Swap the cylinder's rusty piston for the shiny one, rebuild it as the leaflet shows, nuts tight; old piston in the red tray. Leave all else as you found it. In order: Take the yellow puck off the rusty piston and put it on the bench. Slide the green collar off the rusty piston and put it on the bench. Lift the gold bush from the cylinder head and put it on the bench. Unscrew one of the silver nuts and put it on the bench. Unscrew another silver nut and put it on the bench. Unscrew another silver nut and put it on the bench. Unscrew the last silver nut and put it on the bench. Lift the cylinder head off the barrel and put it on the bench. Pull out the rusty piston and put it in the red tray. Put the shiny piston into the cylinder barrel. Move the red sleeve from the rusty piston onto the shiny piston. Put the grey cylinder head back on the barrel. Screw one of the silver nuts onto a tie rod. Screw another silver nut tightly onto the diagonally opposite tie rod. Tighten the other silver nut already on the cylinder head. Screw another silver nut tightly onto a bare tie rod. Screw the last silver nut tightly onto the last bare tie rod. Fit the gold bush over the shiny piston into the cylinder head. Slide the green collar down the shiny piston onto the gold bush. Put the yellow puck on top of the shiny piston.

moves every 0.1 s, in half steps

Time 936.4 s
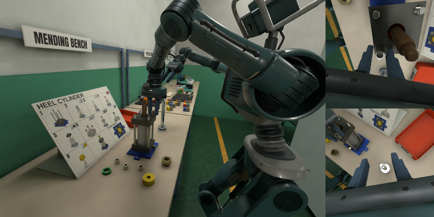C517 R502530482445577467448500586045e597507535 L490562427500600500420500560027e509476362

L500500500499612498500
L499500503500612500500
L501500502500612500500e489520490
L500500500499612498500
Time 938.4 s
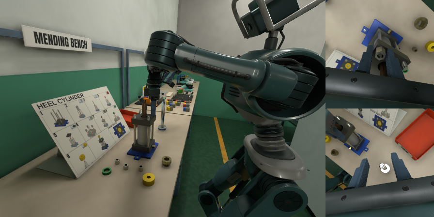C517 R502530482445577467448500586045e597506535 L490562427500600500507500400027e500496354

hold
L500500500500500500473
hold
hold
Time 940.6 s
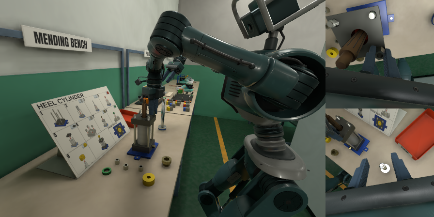C517 R502530482445577467448500586045e597507535 L490562427501600501552499585017e503486356

L500502500499388503500
L500502500497386503500
L500502500496388502500
L500502500496388502500
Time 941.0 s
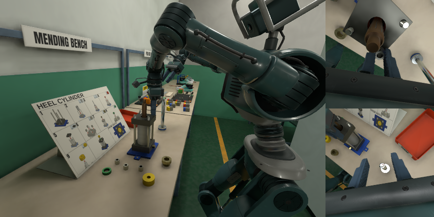C517 R502530482445577467448500586045e597507535 L490562427501600501471499596017e506481358

L500502500496388502500e518472521
L500502500496386502500
L500502500496394502500
L500502500498434501500
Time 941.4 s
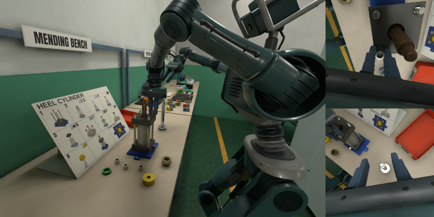C517 R502530482445577467448500586045e597507535 L490562427500600501412500548017e509476361

L500502500498476501510
hold
hold
L499498498
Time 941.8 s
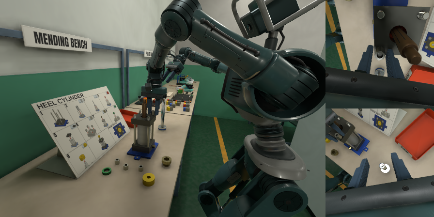C517 R502530482445577467448500586045e597507535 L490562427500600500410500544027e510475362

L499498498
hold
hold
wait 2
L500500500500546500500
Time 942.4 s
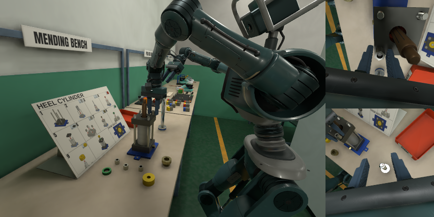C517 R502530482445577467448500586045e597507535 L490562427500600500412500548027e510475362

L500500500500590500500
L500500500499606498500
L501500502499608498500
L501500502500608500500
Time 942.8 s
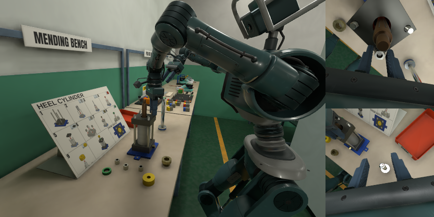C517 R502530482445577467448500586045e597507535 L490562427500600500472500596027e506480359

L500500500500608500500
L499500498500608500500e490518491
L498502501499608498500
L501500502499608498500
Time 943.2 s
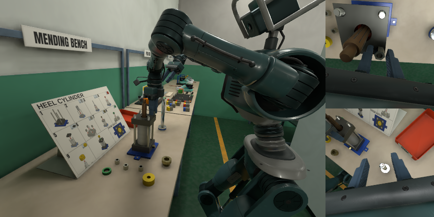C517 R502530482445577467448500586045e597507535 L490562427500600499549500587027e504485357

L500500500502608499500
L500500500502610499500
L500500500500608500500
L500500500499608498500e496514495
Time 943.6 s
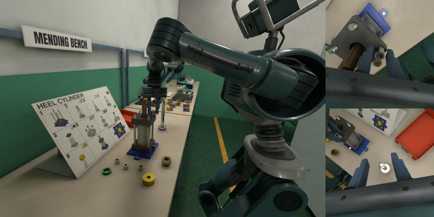C517 R502530482445577467448500586045e597507535 L490562427500600500597500524027e502489355

L500500500499608498500
L500500500500608500500
L500500500500608500500
L500500500500608500500
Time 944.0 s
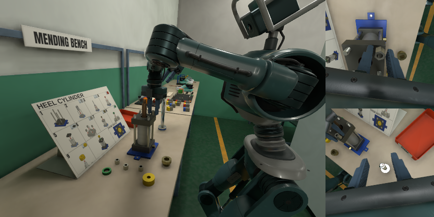C517 R502530482445577467448500586045e597507535 L490562427500600500585500447027e501493354

L501500502499608498500
L500500500499608498500e497510499
L500500500499608498500
L500500500500608500500
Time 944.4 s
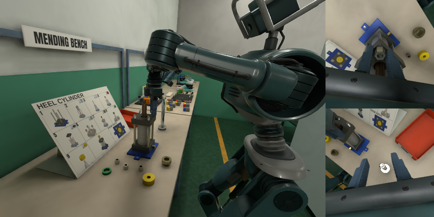C517 R502530482445577467448500586045e597507535 L490562427500600500520500402027e500496354

L500502500500608500500
L500500500500608500500
L500500500499608498500
L500500500499608498500e499506503
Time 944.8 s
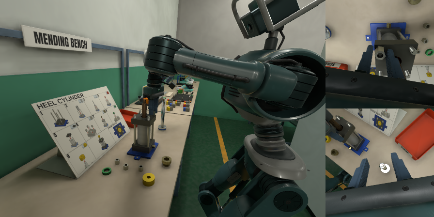C517 R502530482445577467448500586045e597507535 L490562427500600500444500417027e499499353

L500500500500602500500
L501500502500564500500
L500500500500524500500
L500500500500504500500
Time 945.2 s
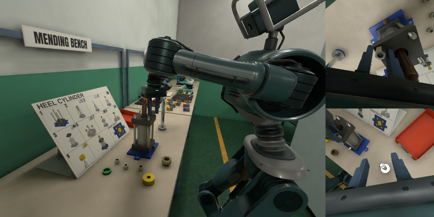C517 R502530482445577467448500586045e597507535 L490562427500600500416500445027e499500353

L500500500500498500473
hold
L500500500500500500500
hold
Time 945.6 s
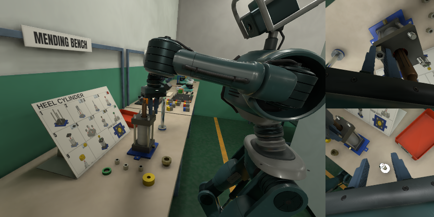C517 R502530482445577467448500586045e597507535 L490562427500600500417500445017e499500353

hold
hold
L501500502500456500500
L501500502500410500500
L501500502500392500500
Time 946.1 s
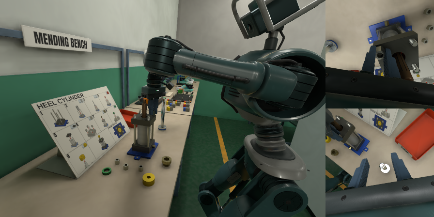C517 R502530482445577467448500586045e597507535 L490562427500600500438500421017e499499353

L501500502501392502500e503486501
L501500502501392502500
L501500502501390502500
L501500502501392502500e504482505
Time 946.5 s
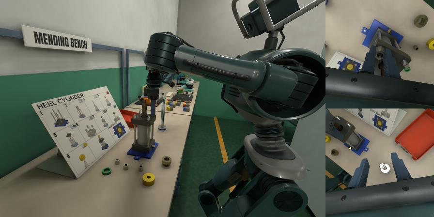C517 R502530482445577467448500586045e597507535 L490562427501600500514500401017e500497353

L501500502499392503500
L501500502499392503500
L501500502499392503500
L501502502499390503500
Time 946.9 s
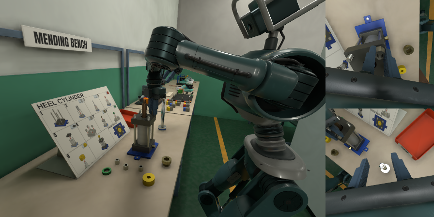C517 R502530482445577467448500586045e597507535 L490562427501600501581500441017e501494354

L501502502499392503500e506480508
L501502502499392503500
L501502502499392503500
L499502503499392503500
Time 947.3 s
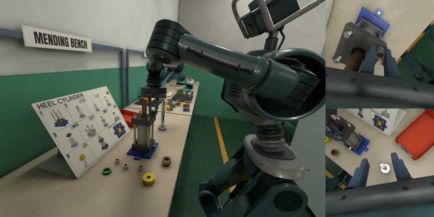C517 R502530482445577467448500586045e597507535 L490562427501600501598499518017e502490354

L499502503498390501500e509478511
L499502503498392501500
L499502503496392502500
L498502501496392502500
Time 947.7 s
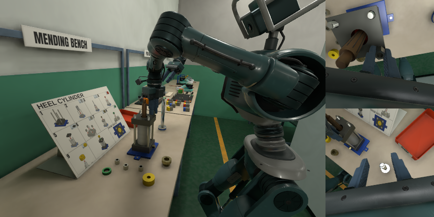C517 R502530482445577467448500586045e597507535 L490562427500600501555499583017e503486356

L498502501498392501500
L498502501498392501500e514474516
L498502501498390501500
L498502501498390501500
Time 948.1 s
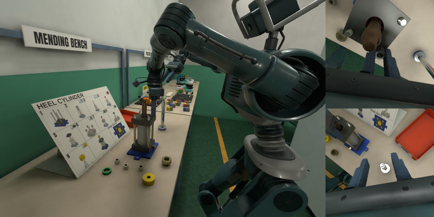C517 R502530482445577467448500586045e597507535 L490562427500600501479499598017e506481358

L497502499498390501500
L497502499498392501500
L499504498498400501500
L499504498498436501500
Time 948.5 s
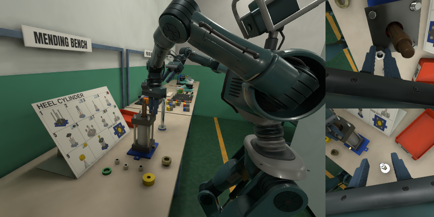C517 R502530482445577467448500586045e597507535 L490562427500600501415500553017e509476361

L499504498498476501510
L499502498
hold
L500498500
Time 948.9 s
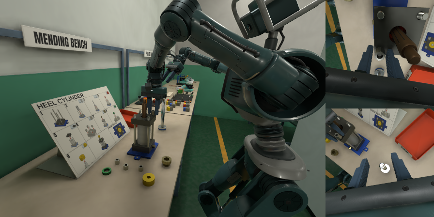C517 R502530482445577467448500586045e597507535 L490562427500600500410500544027e509475362

hold
hold
hold
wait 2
L500500500499546498500
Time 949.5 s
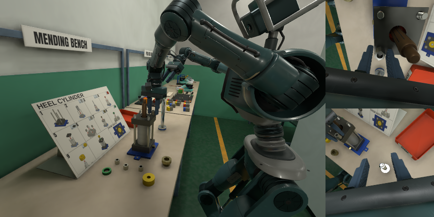C517 R502530482445577467448500586045e597507535 L490562427500600500412500548027e509475362

L500500500499590498500
L500500500500606500500
L500500500500606500500
L500500500499608498500
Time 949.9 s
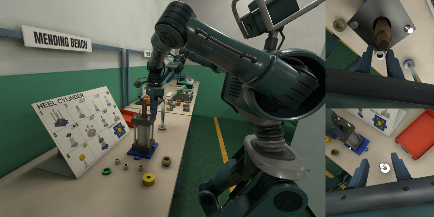C517 R502530482445577467448500586045e597507535 L490562427500600500472500596027e506480359

L498500501499608498500e490520491
L500500500500608500500
L501500502502608499500
L500502500499608498500
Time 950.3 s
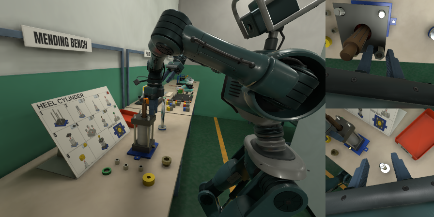C517 R502530482445577467448500586045e597507535 L490562427500600500550500587027e504485357

L498500501499608498500
L501500502500608500500
L500500500502608499500e494514492
L502500499499608498500
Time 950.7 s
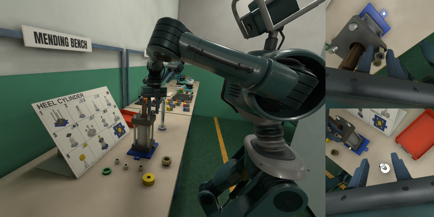C517 R502530482445577467448500586045e597507535 L490562427500600500597500525027e502489355

L500500500499608498500
L500500500500608500500
L500500500502610499500
L500500500499610498500
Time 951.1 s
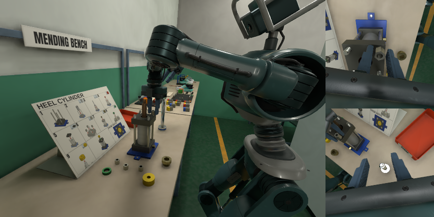C517 R502530482445577467448500586045e597507535 L490562427500600500585500447027e501493354

L500500500499608498500e497510499
L501500502500608500500
L500500500500608500500
L500500500499608498500
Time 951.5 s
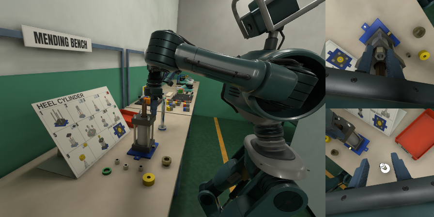C517 R502530482445577467448500586045e597507535 L490562427500600500520500402027e500496353

L500500500499608498500
L500502500500608500500
L500500500500608500500e499504498
L500500500499608498500
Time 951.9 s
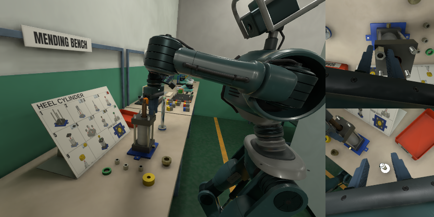C517 R502530482445577467448500586045e597507535 L490562427500600500444500417027e500499353

L500500500499600498500
L500500500500564500500
L500500500
hold
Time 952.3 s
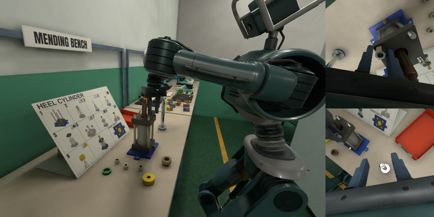C517 R502530482445577467448500586045e597507535 L490562427500600500417500445027e499500353

L500500500500500500473
hold
hold
hold
hold
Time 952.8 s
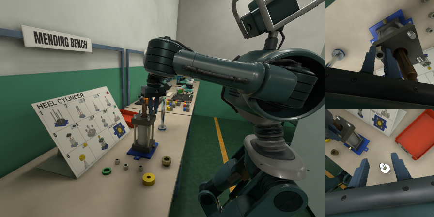C517 R502530482445577467448500586045e597507535 L490562427500600500417500445017e499500353

hold
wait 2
L501500502500456500500
L501500502500410500500
L501500502500394500500
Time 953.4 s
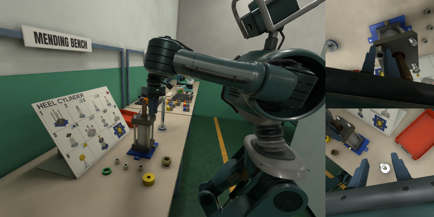C517 R502530482445577467448500586045e597507535 L490562427500600500438500421017e499499353

L501500502501394502500e503484503
L503500501501392502500
L503502501501392502500
L501502502501392502500
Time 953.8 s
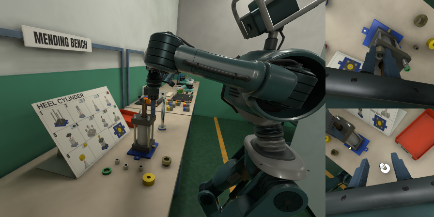C517 R502530482445577467448500586045e597507535 L490562427501600500513500401017e500497353

L501502502499392503500
L501502502499392503500e505480507
L502502504499394503500
L502502504499394503500
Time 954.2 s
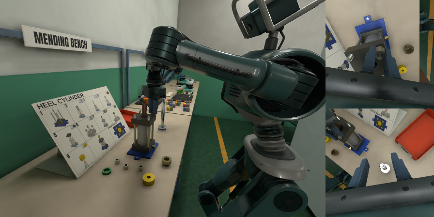C517 R502530482445577467448500586045e597507535 L490562427501600500580500440017e501494354

L502502504499392503500
L501502502499392503500
L501502502499392503500e507480510
L499502503499392503500
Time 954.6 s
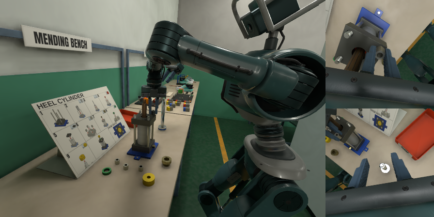C517 R502530482445577467448500586045e597507535 L490561427500600500599500516017e502490354

L499502503500394500500
L499502503500392500500e508480508
L499502503501392502500
L498502501501392502500
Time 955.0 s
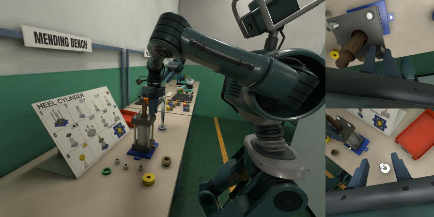C517 R502530482445577467448500586045e597507535 L490561427500600500557500582017e503486356

L498502501501392502500
L498502501501392502500
L498502501500400500500e512476512
L498498501500436500500
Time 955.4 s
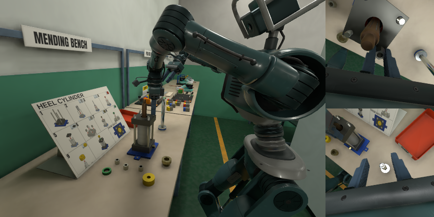C517 R502530482445577467448500586045e597507535 L490561427500600500483500599017e505482358

L498496501498476501500
L500496500
hold
hold
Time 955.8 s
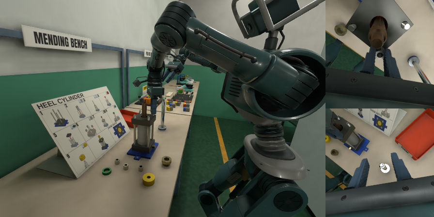C517 R502530482445577467448500586045e597507535 L490561427500600500473500596017e506480359

L499498498
L499496498
L500488500
L500476500
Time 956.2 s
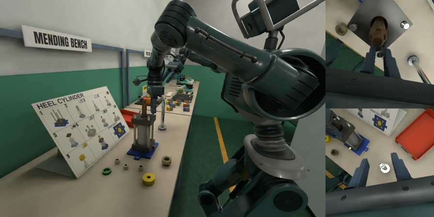C517 R502530482445577467448500586045e597507535 L490559427500600500473500596017e506480358

L499458494500502500500
L501446482500504500500
L505460461500506500500
L506484439500506500500
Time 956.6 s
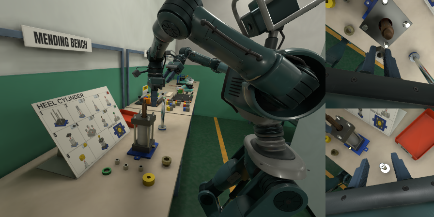C517 R502530482445576467448500586045e597507535 L491550421500600500476500597017e508475353

L508506418499508498500
L511522406499510498500
L511538406500510500500
L510552413500510500500
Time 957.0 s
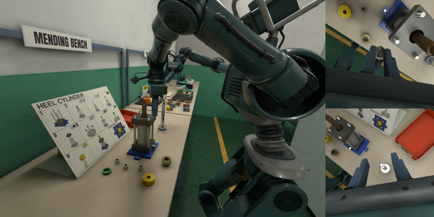C517 R502530482445576467448500586045e597507535 L493556401500600500483500599017e508475335

L508566424499510498500
L508578433499512498500
L507588447500512500500e489554459
L506594458500510500500e483574466
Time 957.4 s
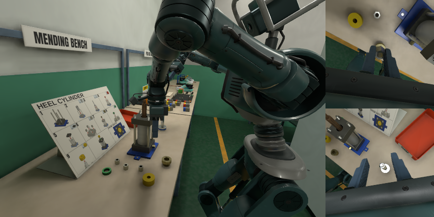C517 R502530482445577467448500586045e597507535 L495574388500600500492500600017e507484323

L504598470500508500500e482576475
L502600480500508500500e483580486
L501598488500508500500e484578498
L501594493500506500500e487568506
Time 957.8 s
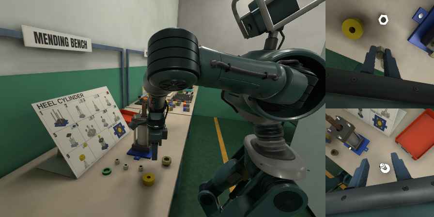C517 R502530482445577467448500586045e597507535 L495596384501600500497500600017e504501320

L500574496501504502500e493558503
L502552499e496548502
L500532500e498528501
L501520502e498518505
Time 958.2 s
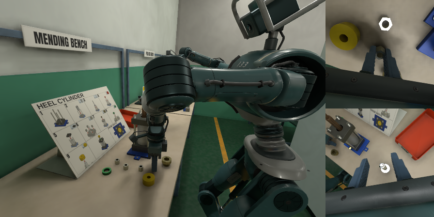C517 R502530482445577467448500586045e597507535 L495606383500600500498500600017e502511320

L498508501
L500504500
hold
hold
L500500500
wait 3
L500500500500500500510
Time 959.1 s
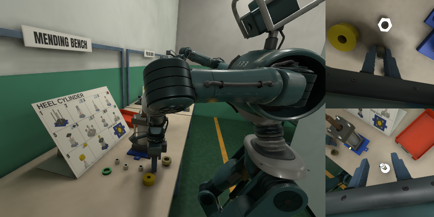C517 R502530482445577467448500586045e597507535 L495607384500600500498500600017e502512321

hold
hold
hold
L500496500
